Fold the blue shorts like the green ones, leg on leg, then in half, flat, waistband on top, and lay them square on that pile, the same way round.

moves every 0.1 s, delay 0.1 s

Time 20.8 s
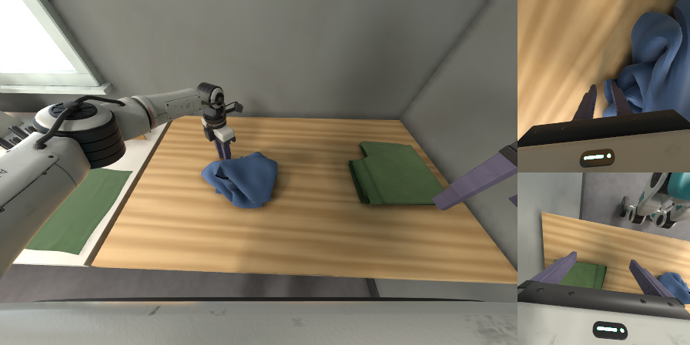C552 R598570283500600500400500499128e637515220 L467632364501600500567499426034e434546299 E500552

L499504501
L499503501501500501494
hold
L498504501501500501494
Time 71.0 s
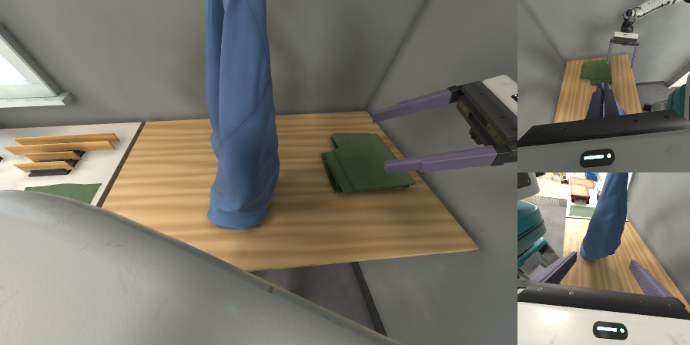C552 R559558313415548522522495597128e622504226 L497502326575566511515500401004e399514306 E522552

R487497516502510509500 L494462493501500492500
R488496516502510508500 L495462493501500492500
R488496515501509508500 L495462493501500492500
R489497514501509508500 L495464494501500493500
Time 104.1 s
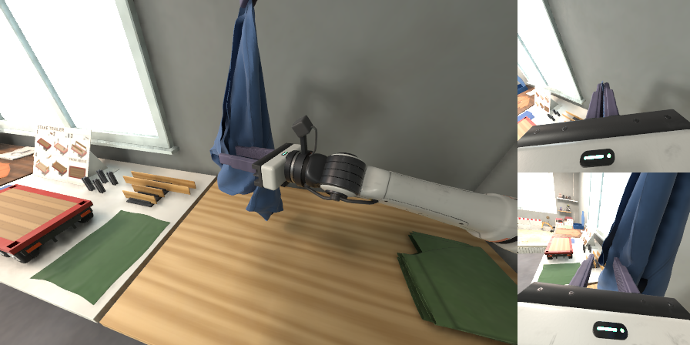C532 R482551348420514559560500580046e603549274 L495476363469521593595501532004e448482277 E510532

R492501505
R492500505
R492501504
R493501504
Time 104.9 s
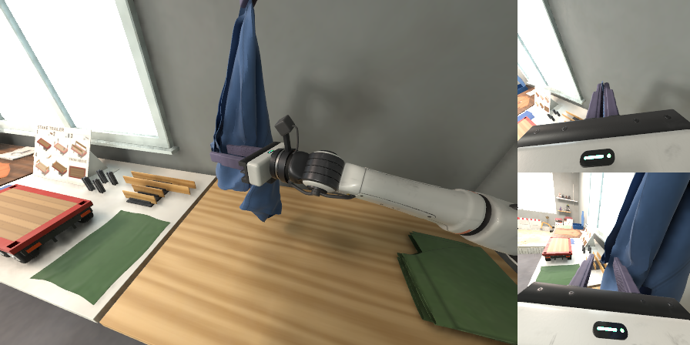C532 R475552352420514559560500580046e596550278 L495476363469521593595501532004e448482277 E510532

hold
hold
hold
hold
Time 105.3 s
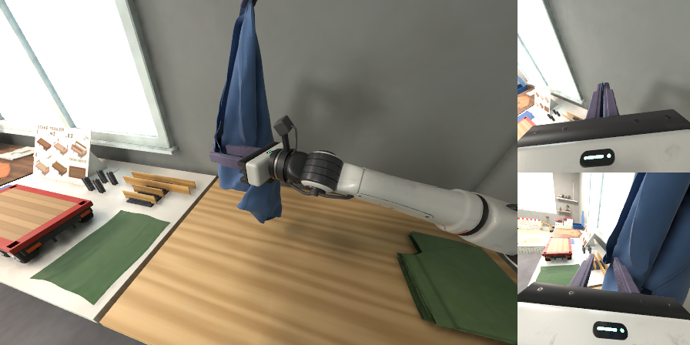C532 R475552352421514559560500580046e595550278 L495476363469521593595501532004e448482277 E510532

hold
hold
hold
hold
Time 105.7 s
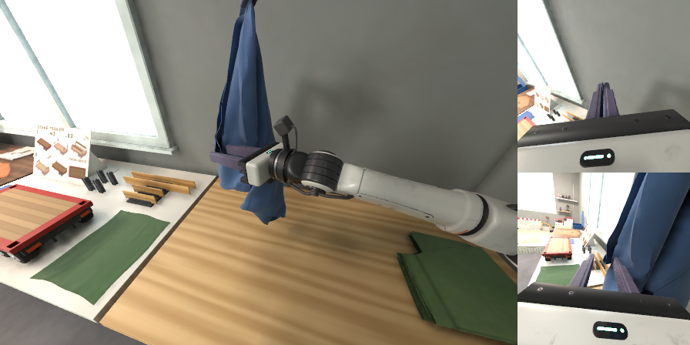C532 R475552352421514559560500580046e595550278 L495476363469521593595501532004e448482277 E510532

hold
hold
hold
hold
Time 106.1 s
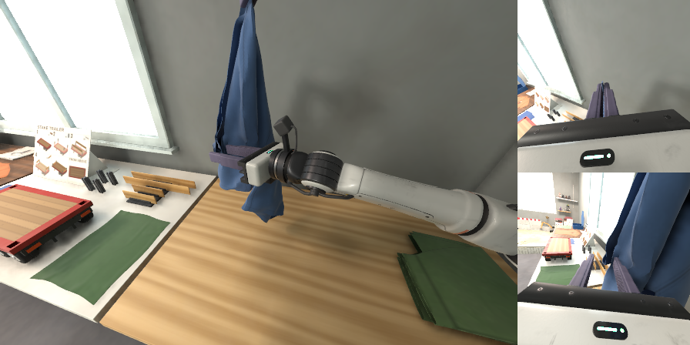C532 R475552352421514559560500580046e596550278 L495476363469521593595501532004e448482277 E510532

hold
hold
hold
hold
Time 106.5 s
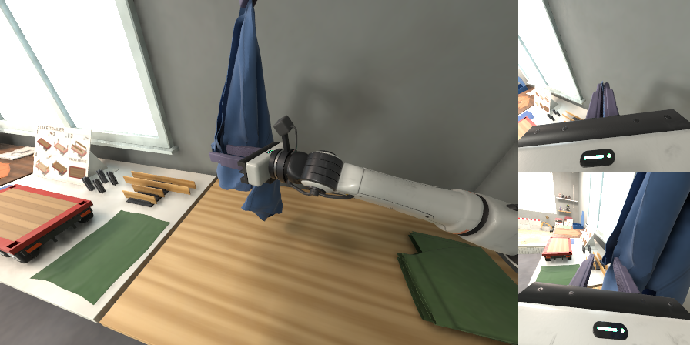C532 R475552352421514559560500580046e596550278 L495476363469521593595501532004e448482277 E510532

hold
hold
hold
hold
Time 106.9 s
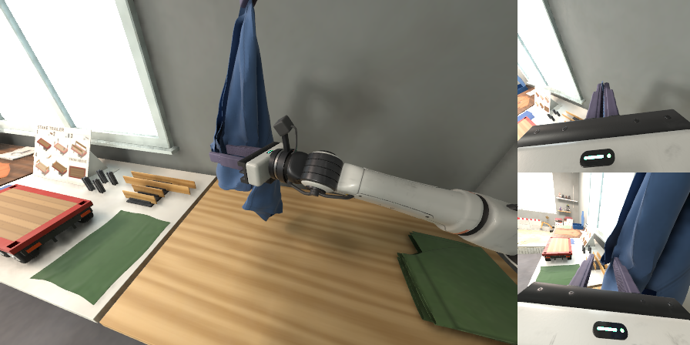C532 R475552352421514559560500580046e596550278 L495476363469521593595501532004e448482277 E510532

hold
hold
hold
hold
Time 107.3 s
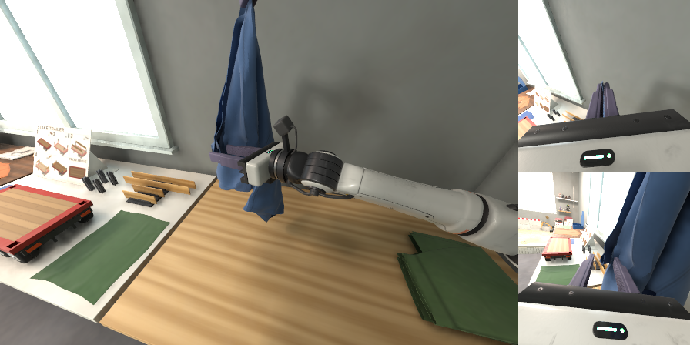C532 R475552352421514559560500580046e596550278 L495476363469521593595501532004e448482277 E510532

hold
hold
hold
hold
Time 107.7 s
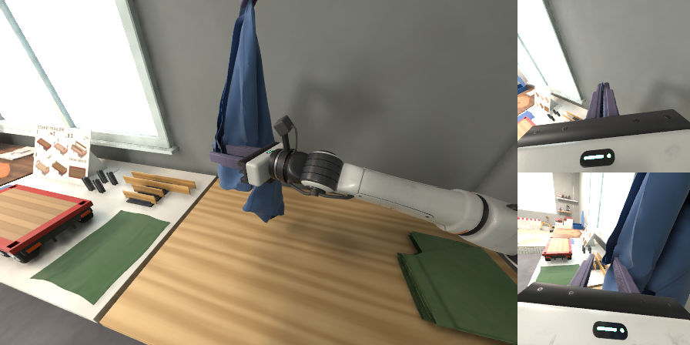C532 R475552352421514559560500580046e596550278 L495476363469521593595501532004e448482277 E510532

hold
hold
hold
hold
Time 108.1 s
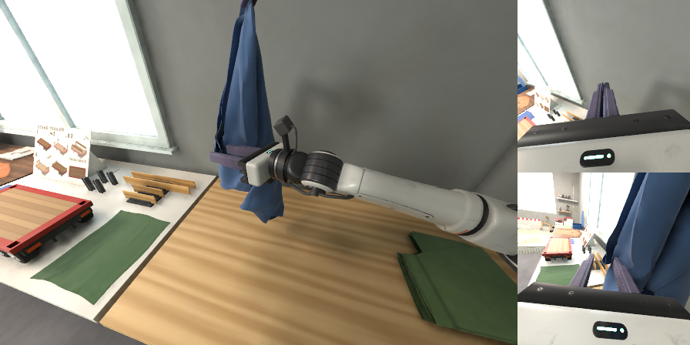C532 R475552352421514559560500580046e596550278 L495476363469521593595501532004e448482277 E510532

hold
hold
hold
hold
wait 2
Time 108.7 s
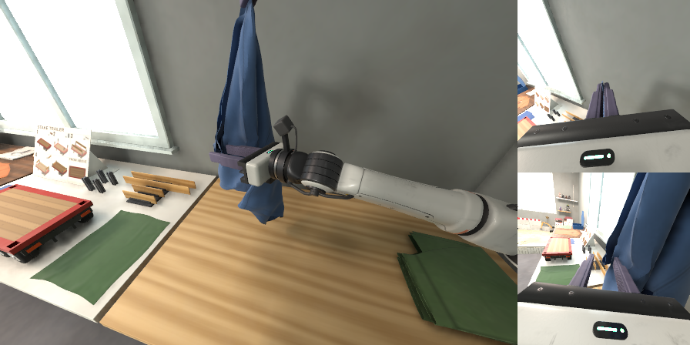C532 R475552352421514559560500580046e596550278 L495476363469521593595501532004e448482277 E510532

hold
hold
hold
hold
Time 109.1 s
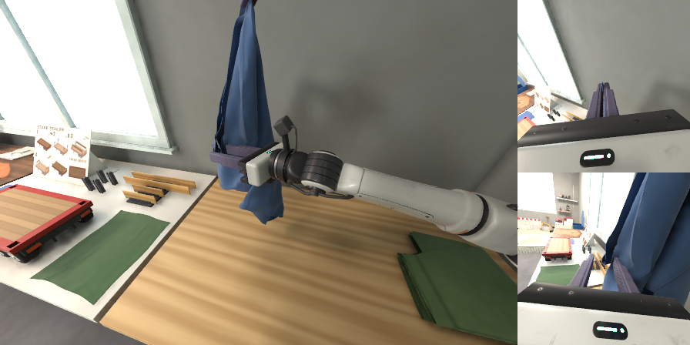C532 R475552352421514559560500580046e596550278 L495476363469521593595501532004e448482277 E510532

hold
hold
hold
hold
hold
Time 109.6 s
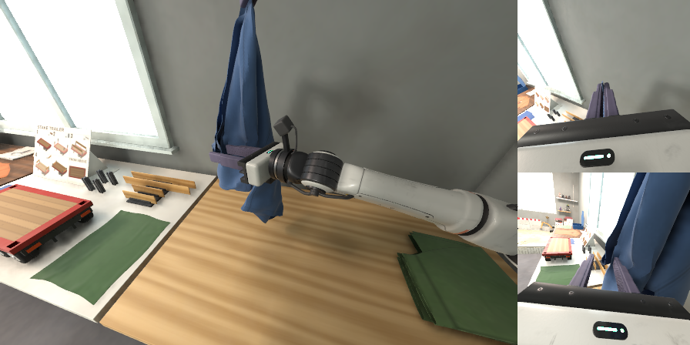C532 R475552352421514559560500580046e596550278 L495476363469521593595501532004e448482277 E510532

hold
hold
hold
hold
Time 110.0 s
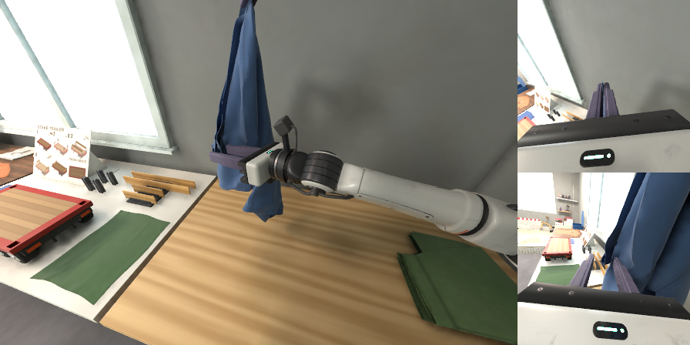C532 R475552352421514559560500580046e596550278 L495476363469521593595501532004e448482277 E510532

hold
hold
hold
hold
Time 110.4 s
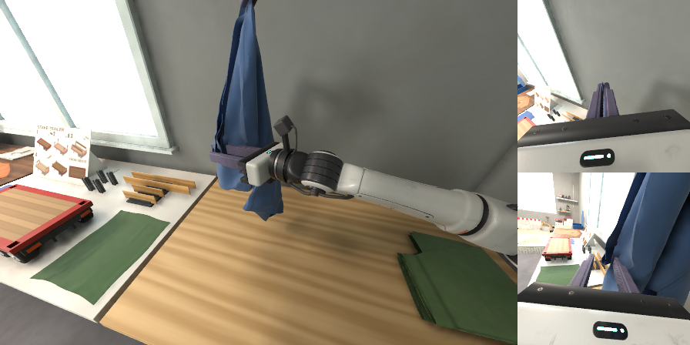C532 R475552352421514559560500580046e596550278 L495476363469521593595501532004e448482277 E510532

hold
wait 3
R499494501
R497488501500500500497
R496484501e498482502
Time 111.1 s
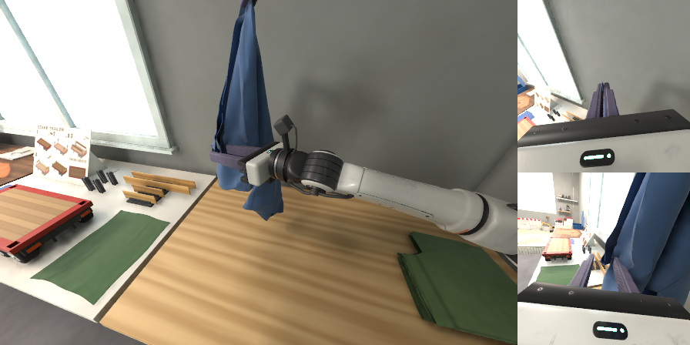C532 R475551352421514559560500580046e595549279 L495476363469521593595501532004e448482277 E510532

R496483502500500500495
R496485502
R496488502
R496493502
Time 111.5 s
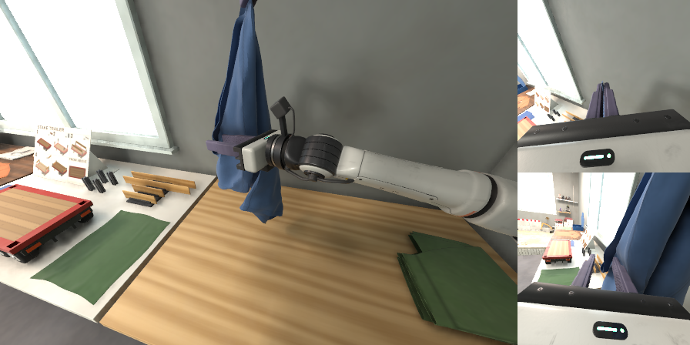C532 R473544353420514559560500580041e594542280 L495476363469521593595501532004e448482277 E510532

R496498502
R496505502
R496510502
R497514501
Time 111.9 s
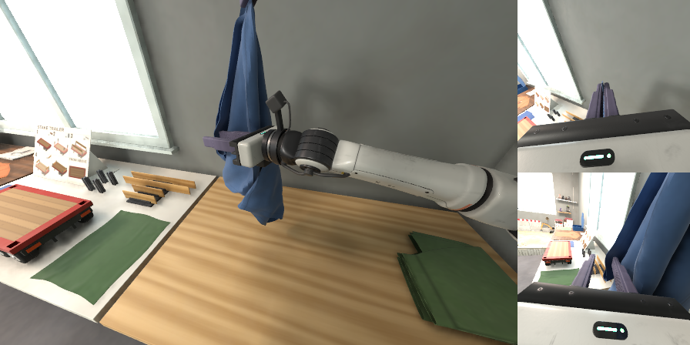C532 R471543354420514559560500580041e592541280 L495476363469521593595501532004e448482277 E510532

R498516501
R498516500
R498512500
R499507500
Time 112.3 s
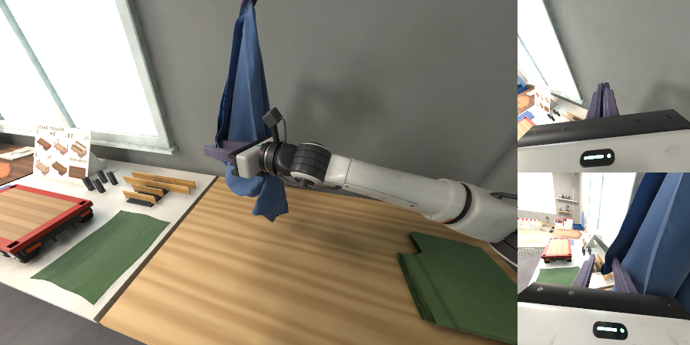C532 R470550355420514559560500580041e591548281 L495476363469521593595501532004e448482277 E510532

hold
hold
hold
hold
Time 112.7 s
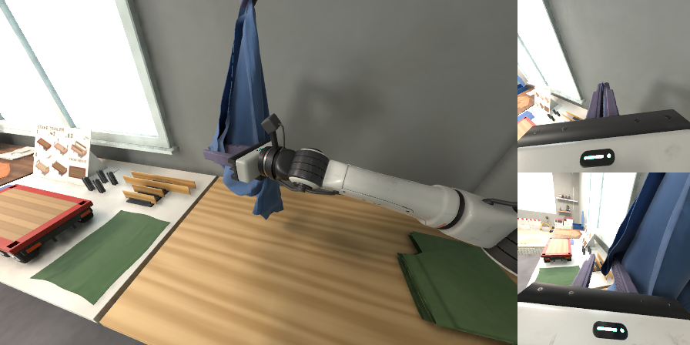C532 R470552355420514559560500580041e590550281 L495476363469521593595501532004e448482277 E510532

hold
hold
hold
hold
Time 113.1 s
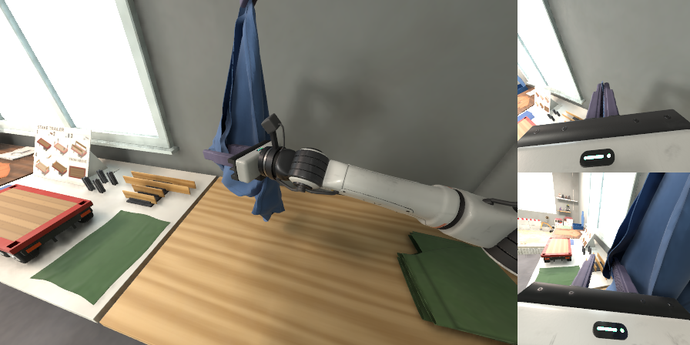C532 R470552355420514559560500580041e590550281 L495476363469521593595501532004e448482277 E510532

hold
hold
hold
hold
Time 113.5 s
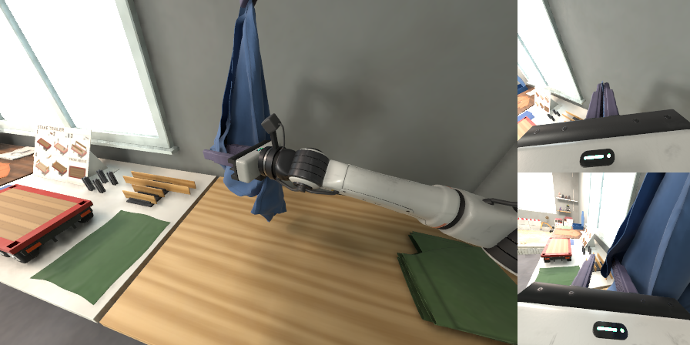C532 R470552355421514559560500580041e590550281 L495476363469521593595501532004e448482277 E510532

hold
hold
hold
hold
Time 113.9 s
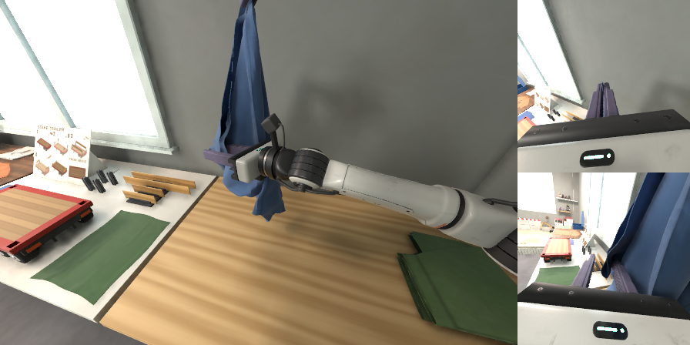C532 R470552355421514559560500580041e590550281 L495476363469521593595501532004e448482277 E510532

hold
hold
hold
hold
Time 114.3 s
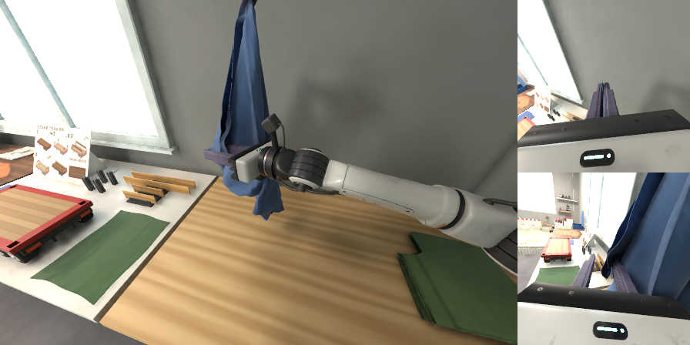C532 R470552355421514559560500580041e590550281 L495476363469521593595501532004e448482277 E510532

hold
hold
hold
hold
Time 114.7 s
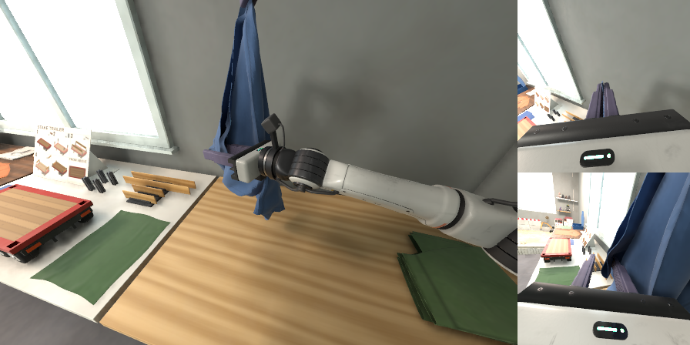C532 R470552355421514559560500580041e590550281 L495476363469521593595501532004e448482277 E510532

hold
hold
hold
hold
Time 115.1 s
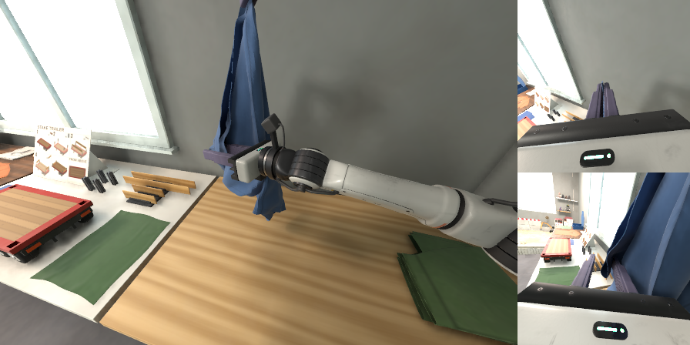C532 R470552355421514559560500580041e590550281 L495476363469521593595501532004e448482277 E510532

hold
hold
hold
hold
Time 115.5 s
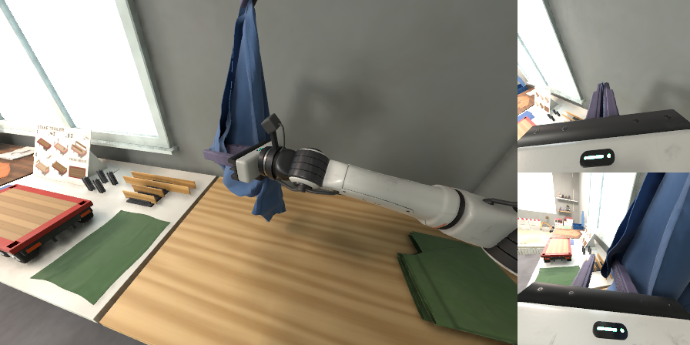C532 R470552355421514559560500580041e590550281 L495476363469521593595501532004e448482277 E510532

R500500500500500500460
R500500500500500500460
R500500500500500500460
R500500500500500500464
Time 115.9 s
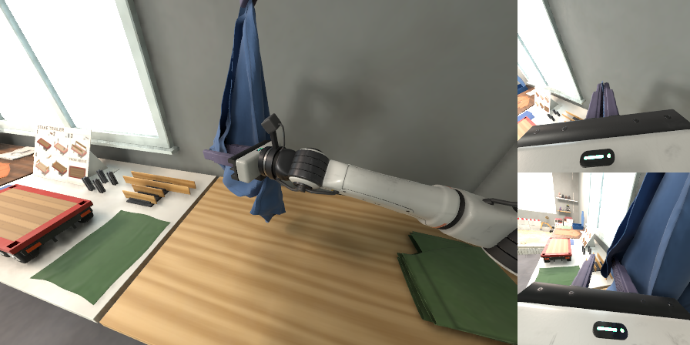C532 R470552355421514559560500580036e590550281 L495476363469521593595501532004e448482277 E510532

hold
hold
hold
hold
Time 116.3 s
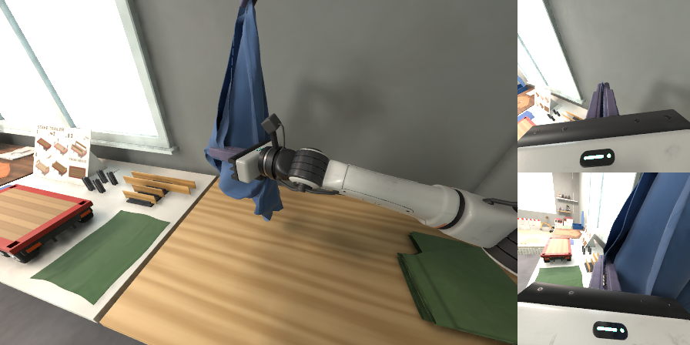C532 R470552355421514559560500580003e590550281 L495476363469521593595501532004e448482277 E510532

hold
hold
hold
hold
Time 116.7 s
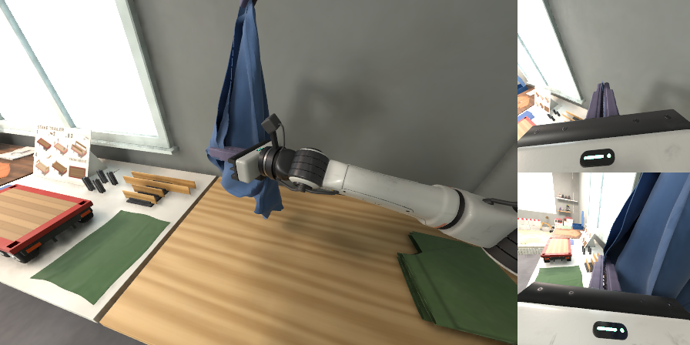C532 R470552355421514559560500580003e590550281 L495476363469521593595501532004e448482277 E510532

hold
hold
hold
hold
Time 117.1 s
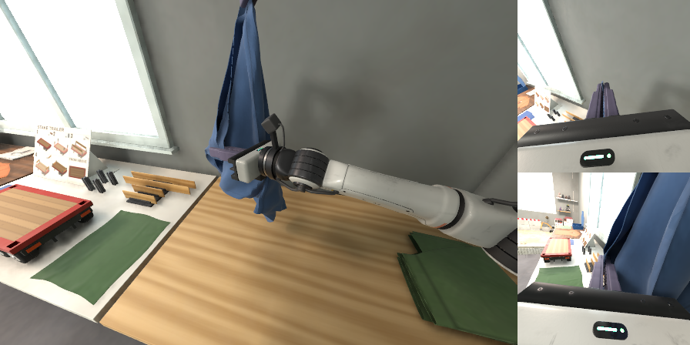C532 R470552355421514559560500580003e590550281 L495476363469521593595501532004e448482277 E510532

hold
hold
hold
hold
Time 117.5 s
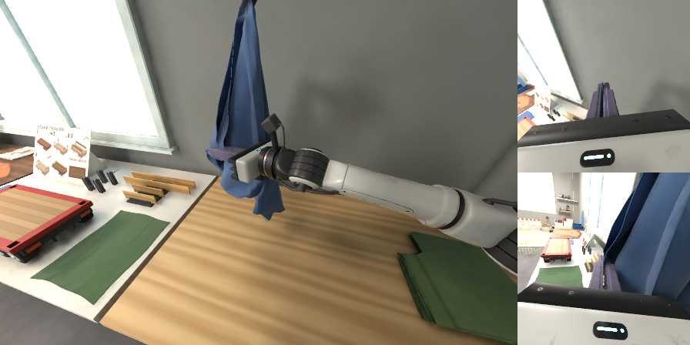C532 R470552355421514559560500580003e590550281 L495476363469521593595501532004e448482277 E510532

hold
hold
hold
hold
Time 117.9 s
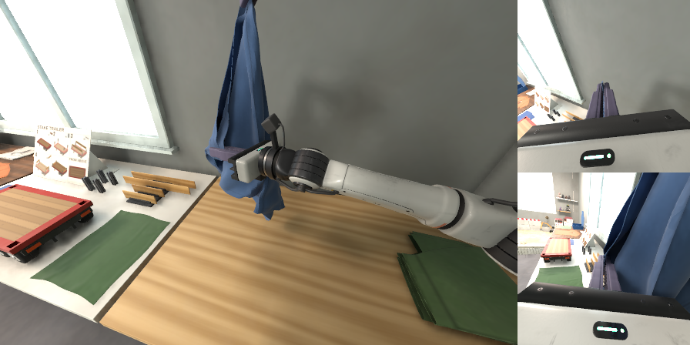C532 R470552355421514559560500580003e590550281 L495476363469521593595501532004e448482277 E510532

hold
hold
hold
hold
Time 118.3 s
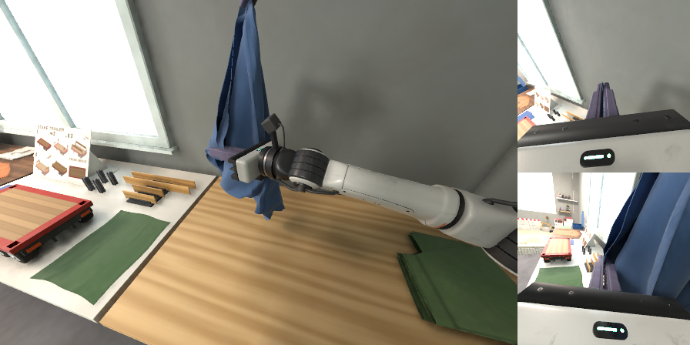C532 R470552355421514559560500580003e590550281 L495476363469521593595501532004e448482277 E510532

hold
hold
hold
hold
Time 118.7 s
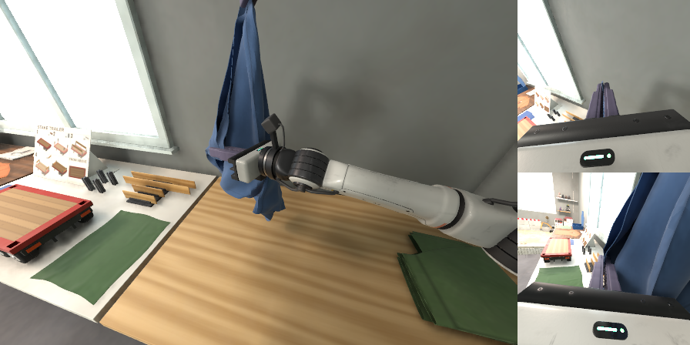C532 R470552355421514559560500580003e590550281 L495476363469521593595501532004e448482277 E510532

hold
hold
hold
hold
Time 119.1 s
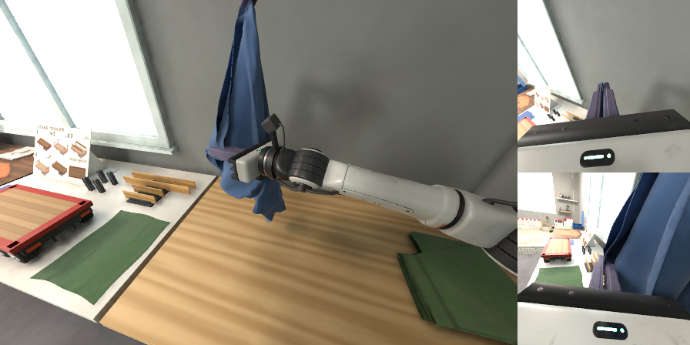C532 R470552355421514559560500580003e590550281 L495476363469521593595501532004e448482277 E510532

hold
hold
hold
hold
hold
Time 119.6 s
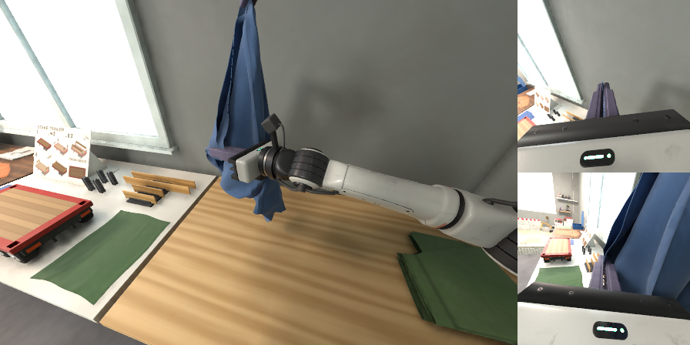C532 R470552355421514559560500580003e590550281 L495476363469521593595501532004e448482277 E510532

hold
R500499496 L501500500500500497500
R500498492500501499500 L502500501500500494500
R501496489e504501498 L503500501500500491500
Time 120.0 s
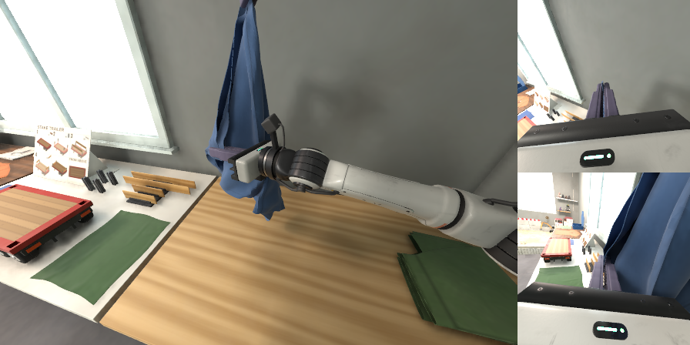C532 R470552354420514559560500580003e591550281 L495476363469521593595499532004e448482277 E510532

R502495487499501500500e505497498 L503500501500500488500
R503495485498501500500e507499497 L504500502500500486500
R503494483499501499500e506502497 L505501503500500485500
R504493483499501499500e506500497 L505500503501500485500
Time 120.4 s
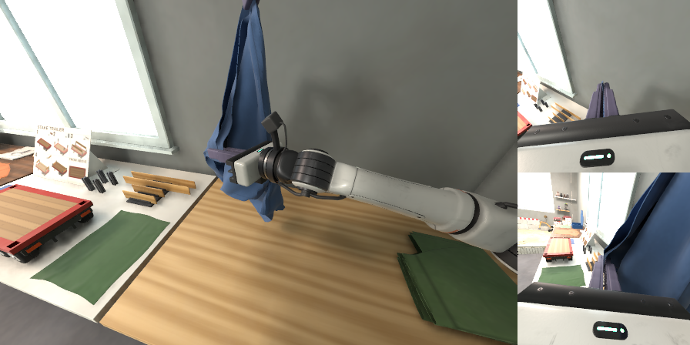C532 R471550348422515560561501579003e593550280 L497476364474527593593483532004e448483278 E510532

R504493483499502499500e507498497 L506500502501500485500
R505492483499502500500e507495497 L506500502500501485500
R506491483499501500500e506494497 L507500502500501485500
R507491483498501499500 L507500502500500485500
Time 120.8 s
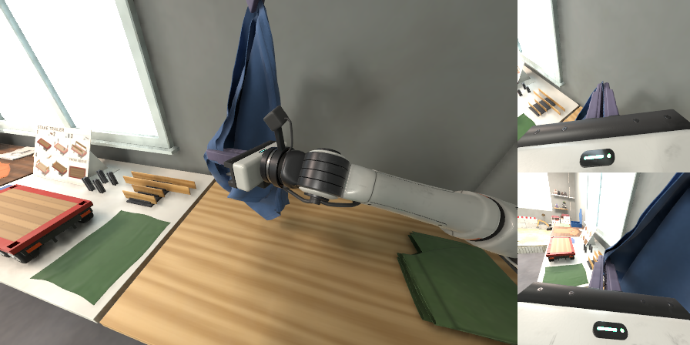C532 R473547341424517562563501577003e595550279 L499477365481532593587462531004e447484279 E510532

R507491483 L507501502500500485500
R508491483499501499500 L507500502500500485500
R508491484499501499500 L507500502500500485500
R508491484499501500500 L508500502500501485500
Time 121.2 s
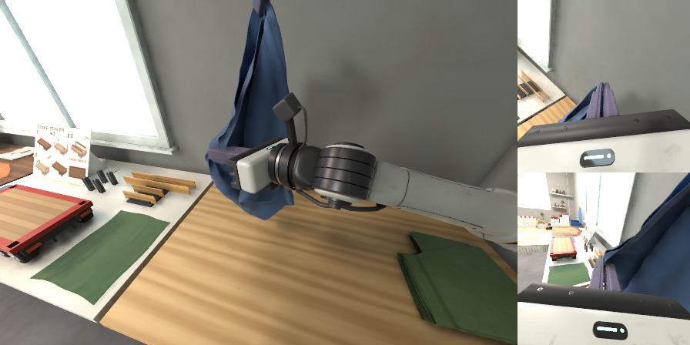C532 R476543333425519563564502576003e599547277 L502477366489536593576443532004e446485281 E510532

R509490484498502500500 L508500503500501485500
R509489483497502499500 L509500503499500485500
R511490483497502499500 L509501502498500485500
R513489483497503499500e510484493 L510501502497500485500
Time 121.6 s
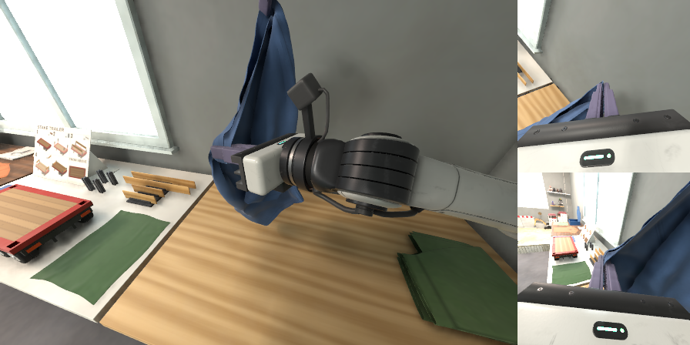C532 R480539326427522564566504575003e602543275 L506477367497539592561427532004e445487282 E510532

R514489483496503499500 L509502503497499485500
R515487482496503500500 L510503502497499485500
R516486482496502500500 L511503502497500485500
R517486482496502499500 L512503503497500485500
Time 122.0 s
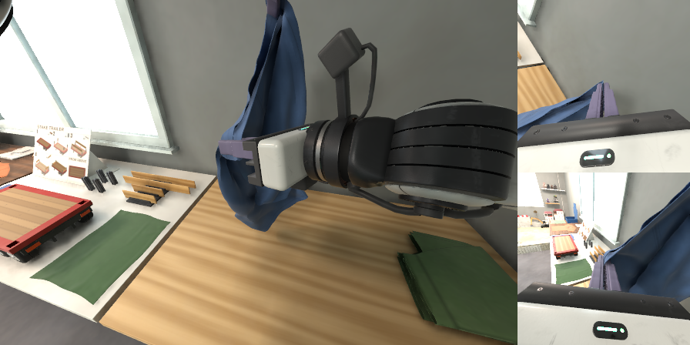C532 R487533319430526566570508571003e607536271 L510478368506543590543417537004e446488284 E510532

R518486482497503499500 L512504504497500485500
R519486482497503499500 L512505503497500485500
R519485483496503499500e514482484 L512505502497499485500
R519485483496503499500 L512505502497499485500
